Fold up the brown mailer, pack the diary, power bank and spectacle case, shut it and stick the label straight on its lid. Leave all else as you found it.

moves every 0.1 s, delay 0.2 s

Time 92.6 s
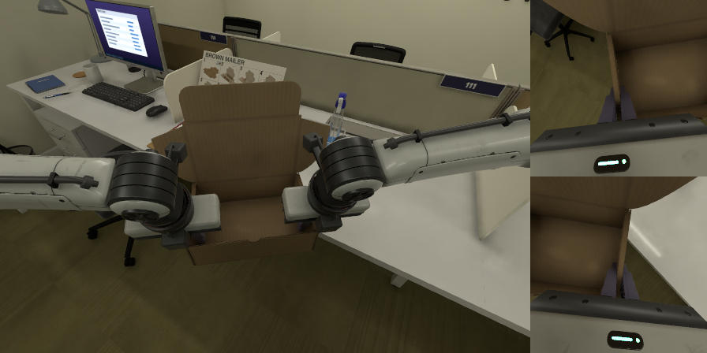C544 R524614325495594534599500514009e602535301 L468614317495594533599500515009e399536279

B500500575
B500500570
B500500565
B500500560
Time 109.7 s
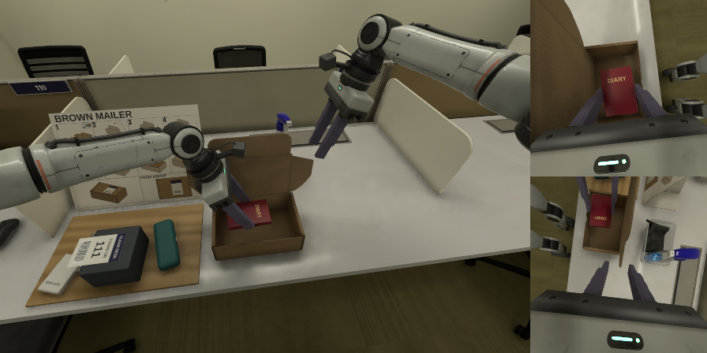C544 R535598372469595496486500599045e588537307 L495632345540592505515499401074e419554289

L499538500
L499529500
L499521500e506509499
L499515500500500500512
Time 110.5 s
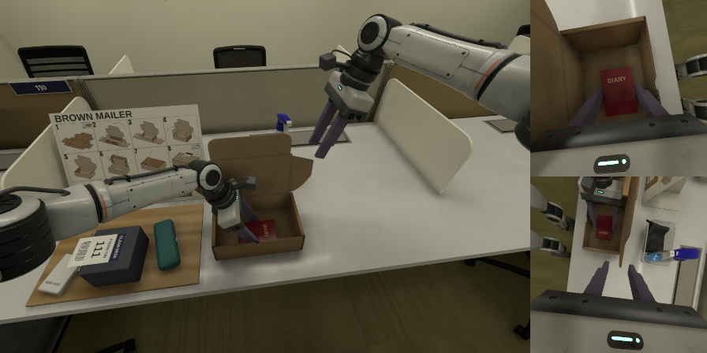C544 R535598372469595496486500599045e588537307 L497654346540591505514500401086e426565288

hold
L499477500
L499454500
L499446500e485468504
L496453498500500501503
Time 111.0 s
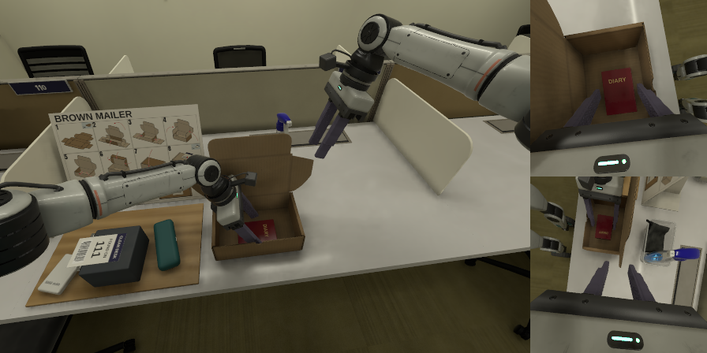C544 R535598372469595496486500599045e588537307 L497644346540591506514500401086e422560288

L483467496500501503500
L468481491499503504506
L453492488499504506500
L443498485500505507504e465488484
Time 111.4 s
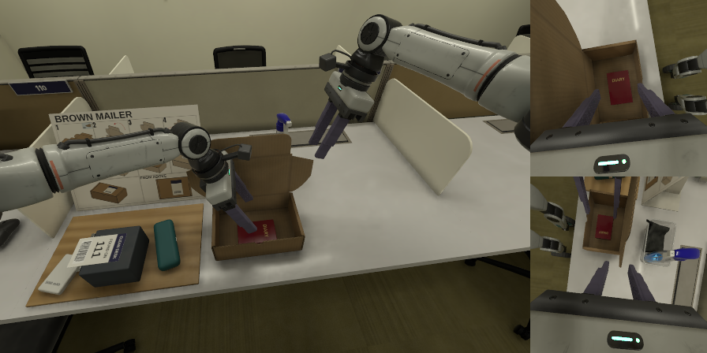C544 R535598372469595496486500599045e588537307 L489629344537593505512501401092e414550288

L438502483500505508500e465486482
L437501483499504509504
L437501484499505509500
L437501484500505509504
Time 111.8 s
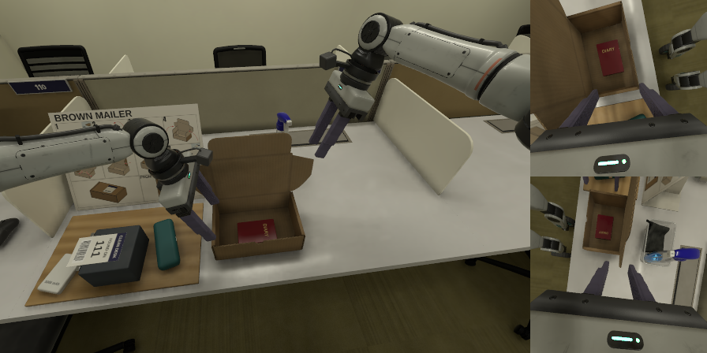C544 R535597372469595496486500599045e588536307 L463628337526597504506502400100e399544279

L437501483500505509500e474491477
L437501483499505509505e477491477
L437501484499504509500e477493474
L437502484500504509504e478494473
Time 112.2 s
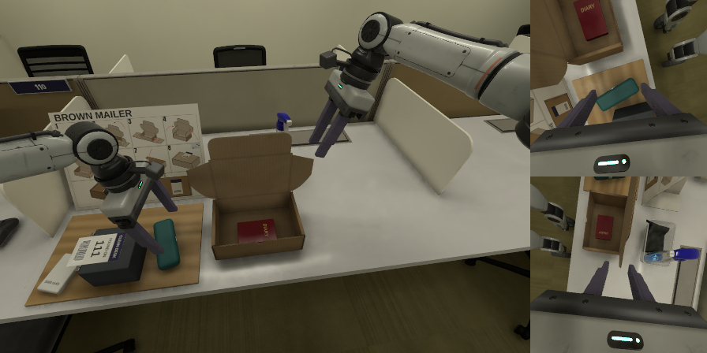C544 R535598372469595496486500599045e588536307 L436629330513599502498502400109e386542268

L437501483500505509500
L437501483500505509504
L437501483500504509500
L437501484499504509504
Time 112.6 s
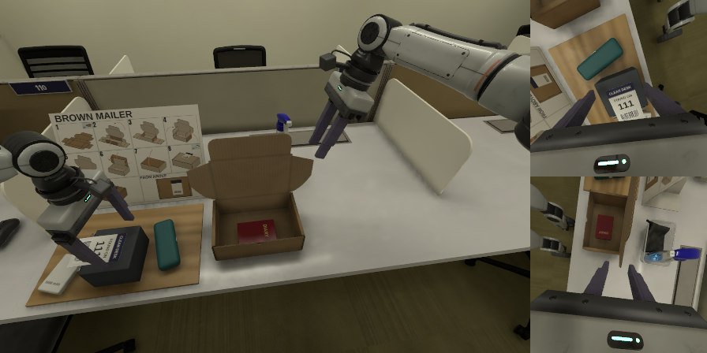C544 R535598372469595496486500599045e588537307 L408630322501600502490502400117e377540256

L438501484499504509500e488498476
L442501485500504509500e490497477
L464500490e494499485
L487500497500501502500e498500496
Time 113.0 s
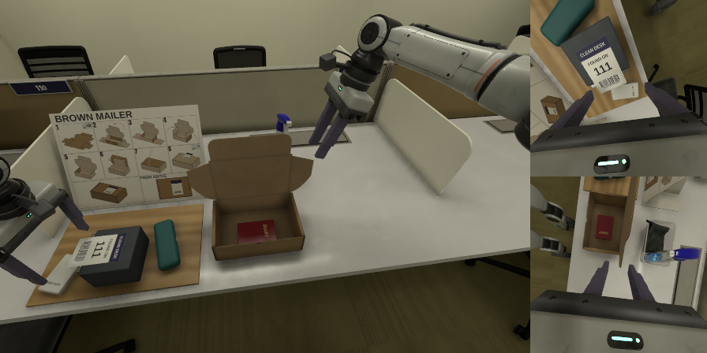C544 R535599372469595496486500599045e588537307 L382631315488599502484500401121e372540244

Le500500500
L501500501
hold
hold
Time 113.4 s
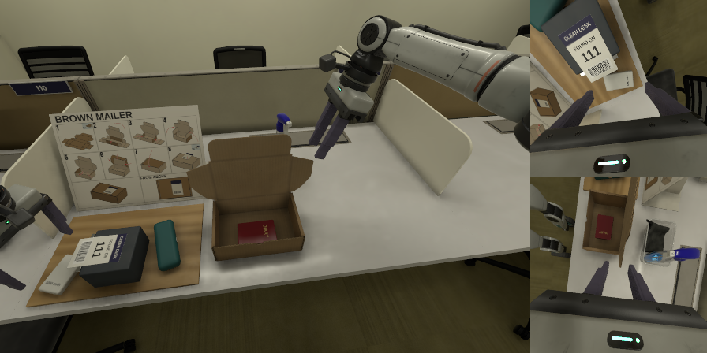C544 R535599372469595496486500599045e588537307 L378631314486599502483500401121e371540243

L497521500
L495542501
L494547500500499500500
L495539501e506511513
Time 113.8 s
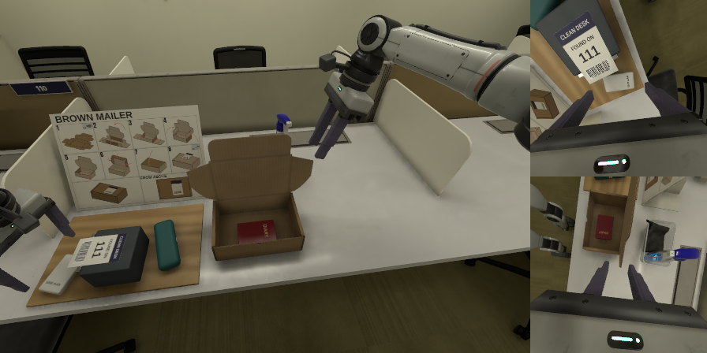C544 R535598372469595496486500599045e588537307 L377639314486599502483500401121e372543245

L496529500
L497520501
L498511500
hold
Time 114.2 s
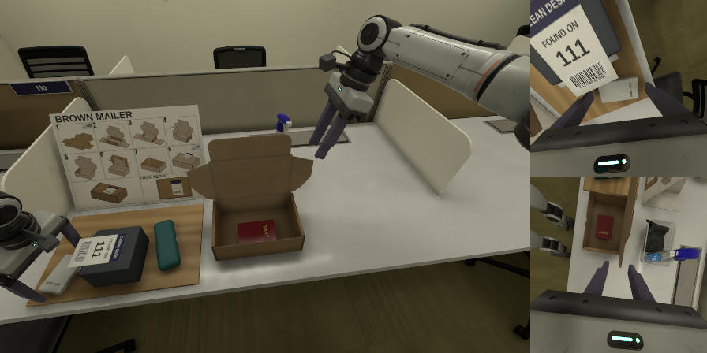C544 R535598372469595496486500599045e588537307 L375653314486599502484500401121e374547250

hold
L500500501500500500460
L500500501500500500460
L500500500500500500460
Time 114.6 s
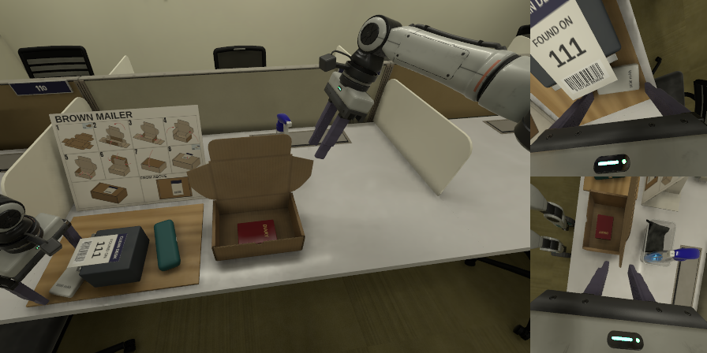C544 R535598372469595496486500599045e588537307 L375654315486599502484500401121e375548250

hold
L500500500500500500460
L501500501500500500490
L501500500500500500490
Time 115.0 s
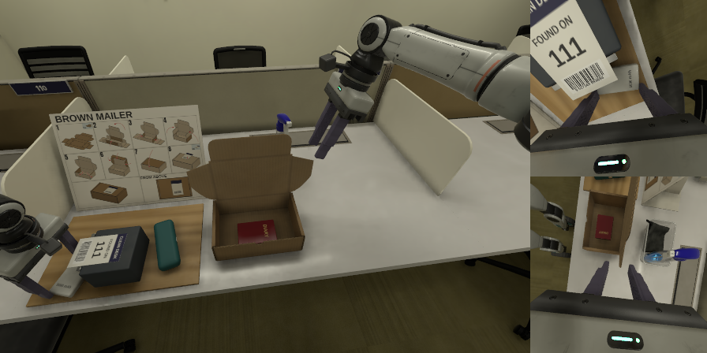C544 R535598372469595496486500599045e588537307 L375654314486599502484500401095e375548250

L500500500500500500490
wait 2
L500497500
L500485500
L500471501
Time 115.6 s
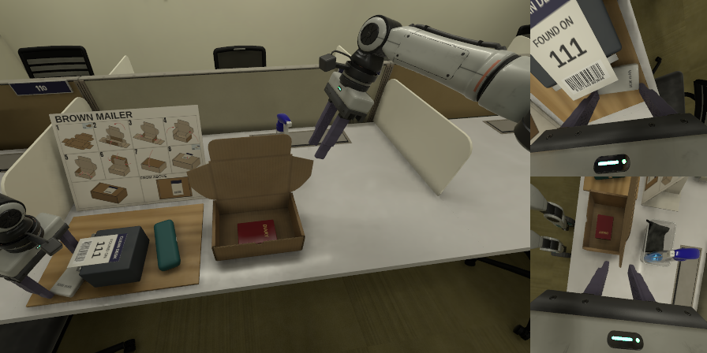C544 R535598372469595496486500599045e588537307 L375654314486599502484500401095e375548250

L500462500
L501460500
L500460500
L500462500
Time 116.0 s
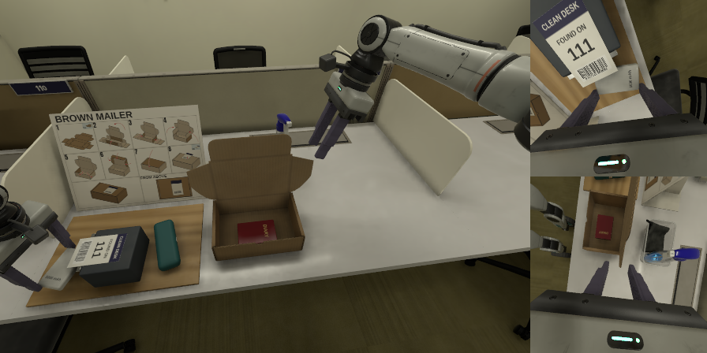C544 R535598372469595496486500599045e588537307 L375639315486599502484500401095e372543245

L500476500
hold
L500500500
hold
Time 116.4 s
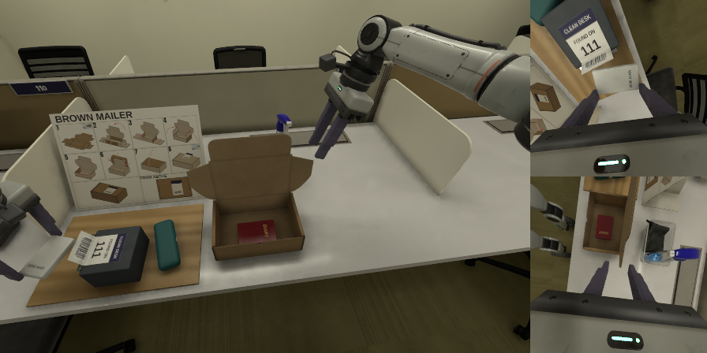C544 R535598372469595496486500599045e588537307 L375628315486599502484500401095e371540242

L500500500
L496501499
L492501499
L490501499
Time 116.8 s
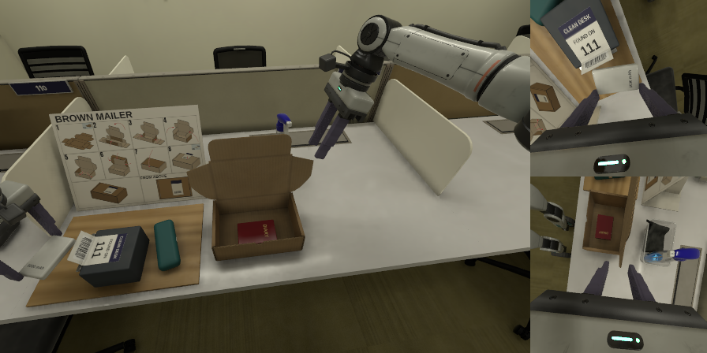C544 R535598372469595496486500599045e588537307 L375629314486599502484500401095e371540242

L491502499
Re500501500 L491502498e500497499
L491501498
L494500499
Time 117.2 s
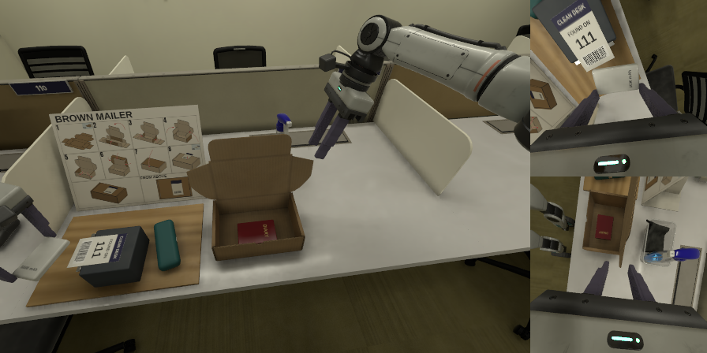C544 R535599372469595496486500599045e588537307 L371630314486599502484500401095e371540241

hold
hold
hold
L515493503500493500500
L532487505500486500500
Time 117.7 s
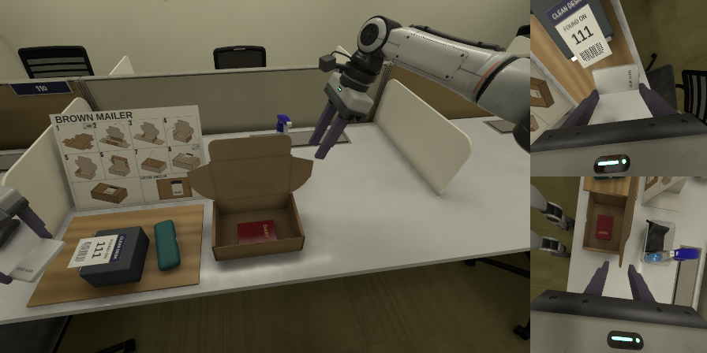C544 R535599372469595496486500599045e588537307 L369630314486599502484500401095e371540241

L545489508500482500500
L551495509500479500500
L554500509499478500500e516496532
L555500510500478500500
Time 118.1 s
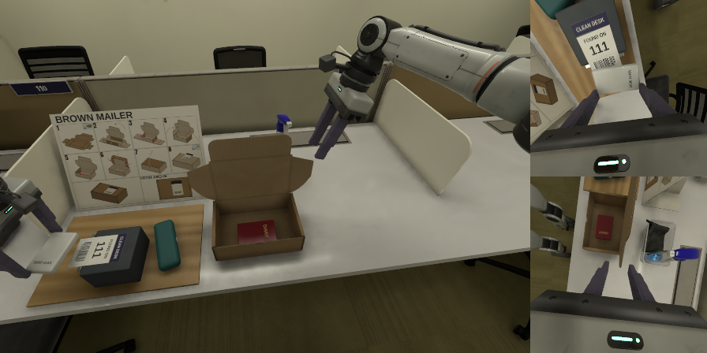C544 R535599372469595496486500599045e588537307 L383626316486599500506500400095e374539249

L555499510500477499500
L555500509500477499500
L555500510500477499500
L555500510500477500500e527500531
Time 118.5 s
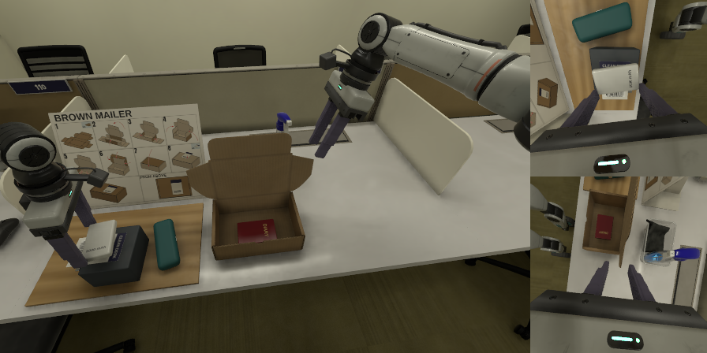C544 R535598372469595496486500599045e588537307 L407625321487599494539500408095e382538263

L555500510500477500500e529500530
L554500510501478499500e531503528
L554500510501478499500e531504525
L554499510501477499500e535503525
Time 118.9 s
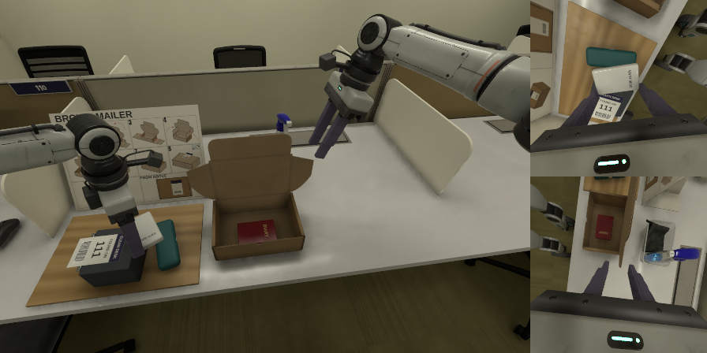C544 R535599372469595496486500599045e588537307 L431627325489599490568500427095e395540277

L555499510500477500500
L555500510500477500500
L555500510501478499500
L554500510501478499500e538504514
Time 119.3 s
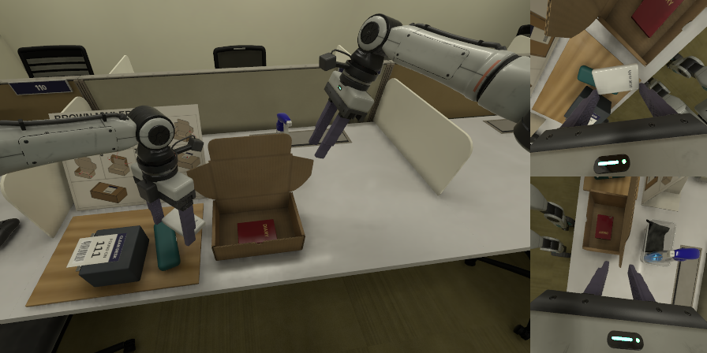C544 R535598372470595496486500599045e588537307 L455626330493599487589500454095e412541287

L554499510501477500500e541503512
L554500510501477500500e543504510
L552501509501479500500e543506507
L548504509501481500500e543508504
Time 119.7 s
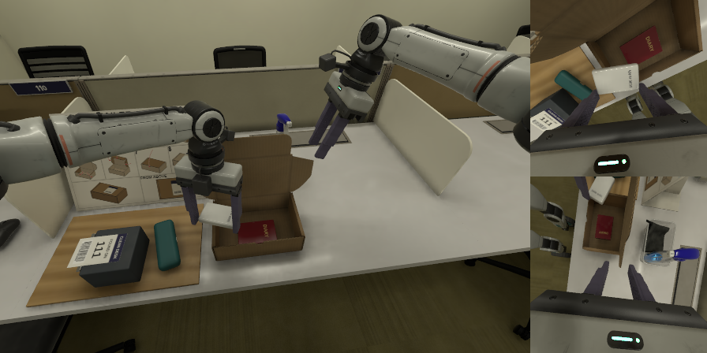C544 R535598372470595496486500599045e588537307 L479626334497599486599501487095e430544293

L535516507501486499500e533512501
L520529504501491499500e524517500
L508537502
L502538501
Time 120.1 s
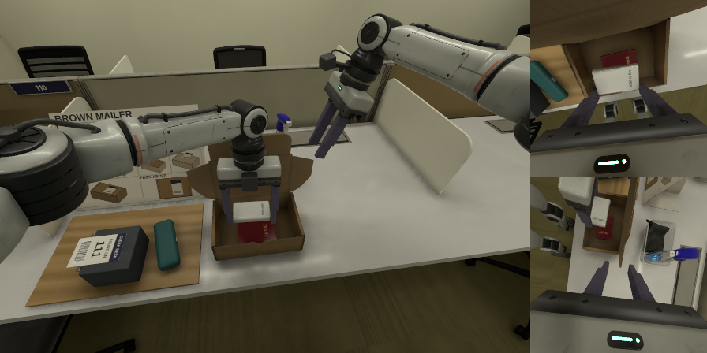C544 R535598372469595496486500599045e588537307 L496631337501599485599501512095e446549294

L499533500
L500526500
L499519501
L499514501500500500513
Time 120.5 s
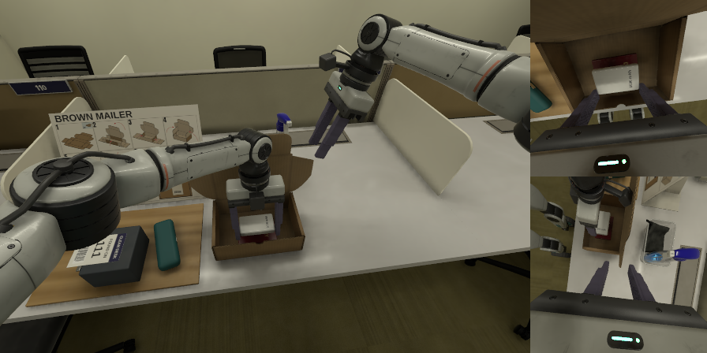C544 R535598372469595496486500599045e588537307 L498646337502599486599500514095e450558292

L500507500
hold
L500500500
hold
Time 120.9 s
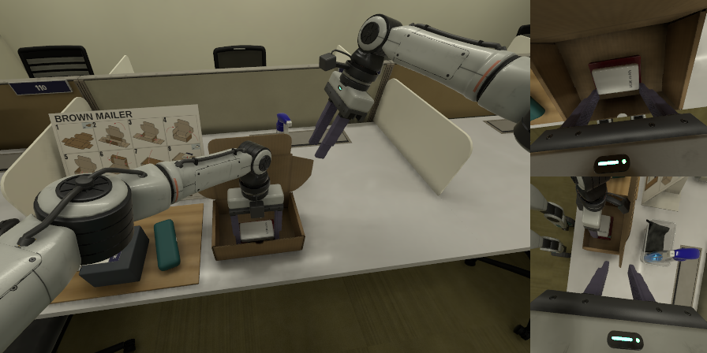C544 R535598372469595496486500599045e588537307 L498651337502599485599500514095e452560292

hold
hold
hold
L500476500
L499452500e481469508
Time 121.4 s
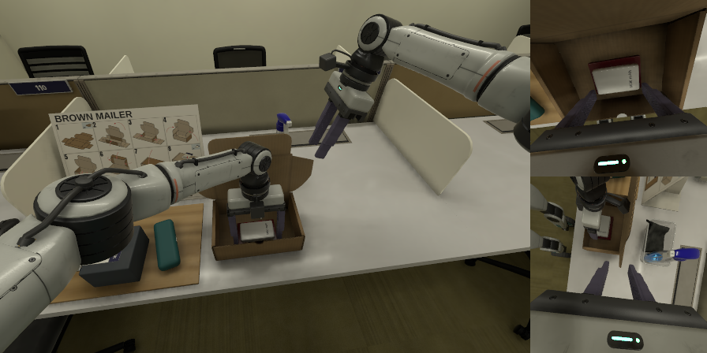C544 R535598372469595496486500599045e588537307 L498651338502599486599500514108e452560292

L495447499502499501500
L488457496503498501494
L474475493507497502500
L460491488510495503487
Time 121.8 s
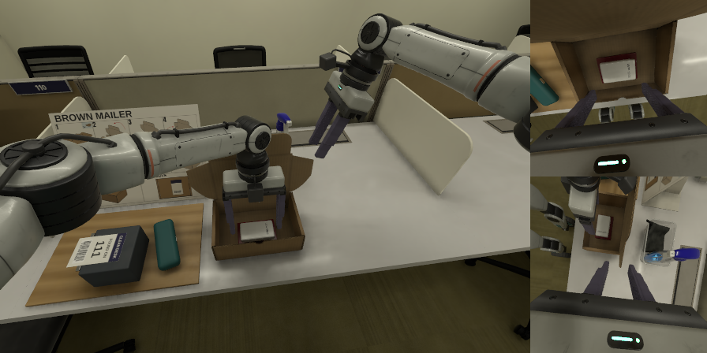C544 R535598372469595496486500599045e588537307 L495631337501599489599501515108e441547294

L448499484513493504500e439480488
L441501482515493504494e438478481
L438502479516493504500
L436503478516492505494
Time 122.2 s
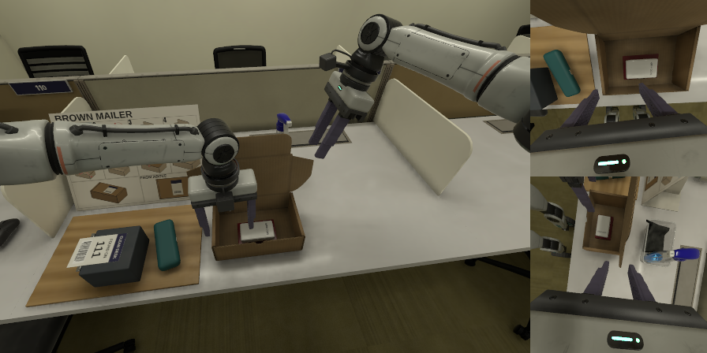C544 R535598372469595496486500599045e588537307 L474629331495599510597502525089e415538289

L435502478517491505500
L437502479517492505500e455497465
L456502485512494504500
L482501494
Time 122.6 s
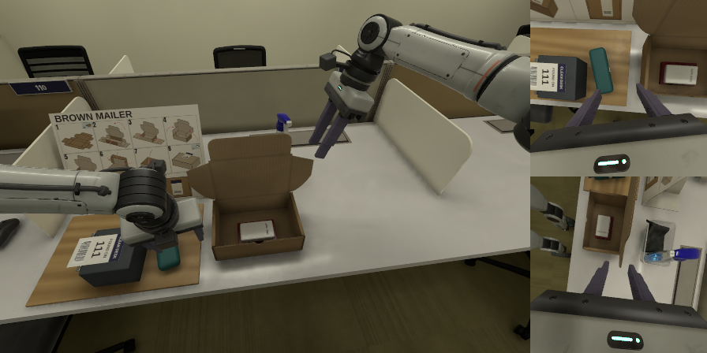C544 R535598372469595496486500599045e588537307 L446630321486593534593500537083e392535274

hold
hold
L498513505
L496526510
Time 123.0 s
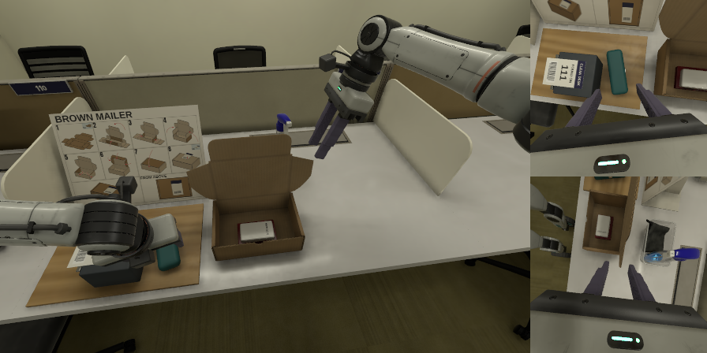C544 R535599372469595496486500599045e588537307 L441631320484591537592500539083e389536271

L495532513
L495530513500500500500e508515507
L495527510500499500500e507512506
L496523509
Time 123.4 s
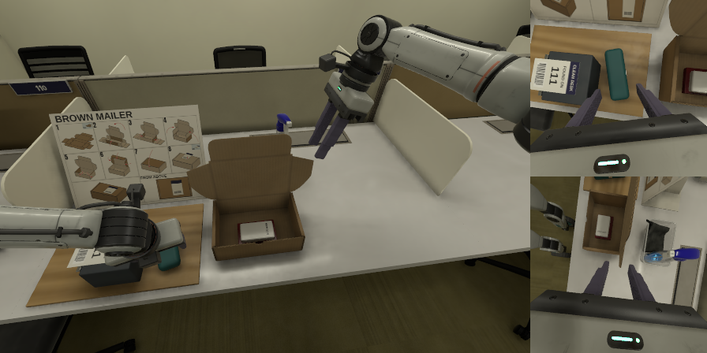C544 R535598372469595496486500599045e588537307 L439643325483591537592501540083e392542274

L497519508
L497516506
L499508504
hold
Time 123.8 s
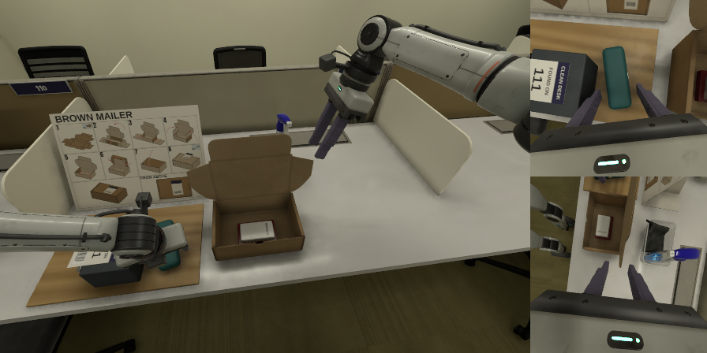C544 R535599372469595496486500599045e588537307 L438652328483591537592501540083e394547276

L500500500
L500500500500500500460
L500500500500500500460
L500500500500500500460
L500500500500500500460
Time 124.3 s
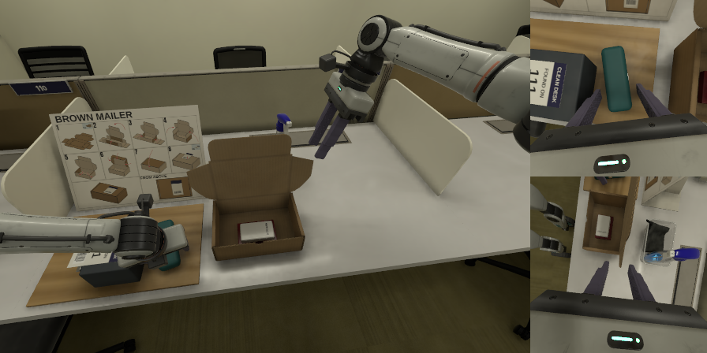C544 R535598372469595496486500599045e588537307 L438653329483591537592501540083e394548276

L500500500500500500460
L500500500500500500490
L500500500500500500490
L500500500500500500490
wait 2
L500498500
L500486500
L500473500
